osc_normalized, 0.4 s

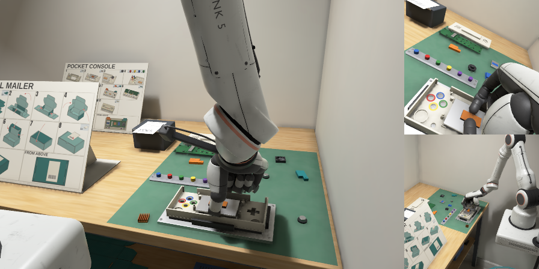R 472 -213 828, 4 20 -98, 100 -9 3, 3, tips 25 49 155, 26 82 157, 9 64 89, -14 60 80, -31 59 73. Base. Camera -42 -303 1199, 91 21 -36, 21 -98 -4

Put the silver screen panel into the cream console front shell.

[-0.002, 0.002, -0.018, 0.000, 0.000, 0.000, 1.00, 0.000, 0.000, 0.000, 0.000, 0.000, 0.000, 0.000, 0.000, 0.000, 0.000, 0.000, 0.000, 0.000, 0.000, 0.000, 0.000, 0.000, 0.000]
